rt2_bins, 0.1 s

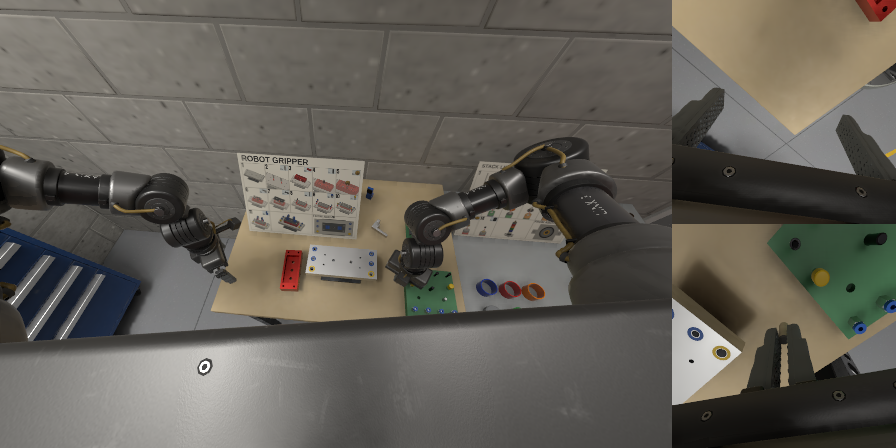R 317 -213 98, 0 0 -100, -62 -78 0, 8. L 384 306 152, 0 0 -100, -91 -43 0, 110. Base. Camera 118 -4 793, 51 -3 -86, -6 -100 0

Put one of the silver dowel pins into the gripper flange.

0 138 145 131 128 128 144 255 128 128 128 128 128 128 0 128 128 128
